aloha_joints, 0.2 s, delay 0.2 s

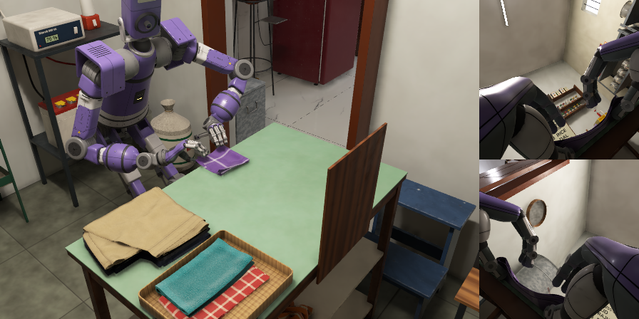R joints 17 23 -20 114 -19 18 26, 465 -47 824, 81 47 -35, 21 32 92, 26, tips 15 26 125, 21 68 125, 4 67 126, -13 66 122. L joints 88 49 -116 114 -86 -67 125, 466 42 826, 81 -46 -36, -22 33 -92, 29, tips 15 -24 125, 21 -69 125, 4 -67 125, -13 -66 122. Torso joints 348. Base. Camera 1569 -1061 1766, -56 62 -54, 75 66 -2
[1.531, 0.849, -2.031, 1.994, -1.498, -1.178, 2.173, 0.30, 0.015, -0.024, 0.125, 0.021, -0.069, 0.125, 0.004, -0.067, 0.125, -0.013, -0.066, 0.122, 0.297, 0.399, -0.341, 1.982, -0.332, 0.314, 0.462, 0.27, 0.015, 0.026, 0.125, 0.021, 0.068, 0.125, 0.004, 0.067, 0.126, -0.013, 0.066, 0.122, 0.348, 0.000, 0.000, 0.000]

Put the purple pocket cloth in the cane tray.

[1.536, 0.860, -2.027, 2.013, -1.465, -1.155, 2.179, 0.16, 0.015, -0.031, 0.125, 0.021, -0.062, 0.125, 0.004, -0.059, 0.125, -0.013, -0.057, 0.122, 0.301, 0.423, -0.354, 2.004, -0.322, 0.263, 0.488, 0.11, 0.015, 0.036, 0.125, 0.021, 0.060, 0.125, 0.004, 0.058, 0.126, -0.013, 0.057, 0.122, 0.348, 0.000, 0.000, 0.000]
